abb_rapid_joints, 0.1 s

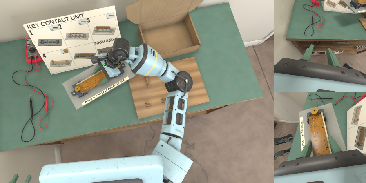R joints 111 72 -50 94 -65 87 -41, 536 -374 165, 27 59 -76, 92 -40 1, 53. L joints 93 46 -31 119 -96 80 1, 535 158 155, 42 -65 -64, -84 -54 -1, 45. Torso joints 281. Base. Camera 230 -237 1049, 13 -21 -97, -82 -57 1
T_ROB_R: MoveAbsJ [110.8,71.7,-49.6,93.9,-65.2,86.8,-40.6], vmax, fine, tool0;
T_ROB_R: g_MoveTo 52.8;
T_ROB_L: MoveAbsJ [93.0,46.5,-30.8,119.1,-96.2,79.7,1.3], vmax, fine, tool0;
T_ROB_L: g_MoveTo 44.7;
Set_torso [281.5];
Set_base [0.0,0.0,0.0];

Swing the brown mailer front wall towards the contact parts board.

T_ROB_R: MoveAbsJ [108.3,70.8,-50.9,100.0,-70.2,78.4,-31.1], vmax, fine, tool0;
T_ROB_R: g_MoveTo 43.0;
T_ROB_L: MoveAbsJ [92.8,46.8,-30.5,119.4,-96.0,79.6,1.3], vmax, fine, tool0;
